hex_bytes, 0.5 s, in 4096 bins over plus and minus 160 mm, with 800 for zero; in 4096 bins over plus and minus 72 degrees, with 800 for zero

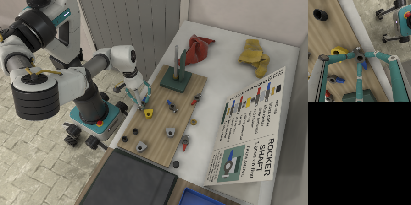R -100 910 608, 14 99 -6, -14 8 99, 27, tips 0 -20 199, 19 11 200, -17 9 199. Camera 937, -4 83 56, 100 5 0

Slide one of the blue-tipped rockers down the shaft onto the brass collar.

7F77F279C800800800F1A80083B7E67AD7CD7D88427D77E7
